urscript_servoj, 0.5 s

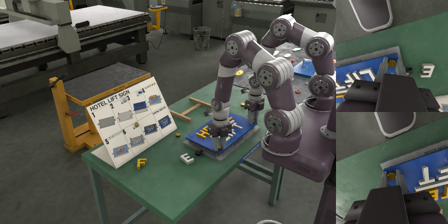R joints -7 17 40 112 0 11 -163, 342 -152 55, 0 0 -100, 17 99 0, 24. L joints -8 22 32 117 1 10 162, 343 148 58, -1 0 -100, 43 90 0, 24. Torso joints 726. Base. Camera -268 1089 871, 61 -62 -49, -73 -68 -4
servoj([-0.1292, 0.2958, 0.6982, 1.9580, -0.0018, 0.1899, -2.8376]) # right
rq_move(190) # right
servoj([-0.1432, 0.3754, 0.5593, 2.0409, 0.0177, 0.1693, 2.8191]) # left
rq_move(190) # left
set_torso([0.726])
set_base([0.000, 0.000, 0.0000])

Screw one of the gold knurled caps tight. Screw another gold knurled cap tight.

servoj([-0.1259, 0.2981, 0.6928, 1.9624, 0.0130, 0.1886, -1.9890]) # right
rq_move(255) # right
servoj([-0.1451, 0.3696, 0.5669, 2.0372, -0.0063, 0.1731, 1.9725]) # left
rq_move(255) # left
